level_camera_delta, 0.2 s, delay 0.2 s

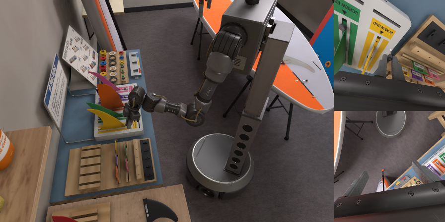R 201 597 1317, 0 100 0, -46 0 -89, 110. L -226 1026 857, -31 94 -16, 45 -1 -90, 13. Base. Camera 1105, -1 73 68, 100 1 0

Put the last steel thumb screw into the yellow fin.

R500500500 L486508537501500500487 B500500500
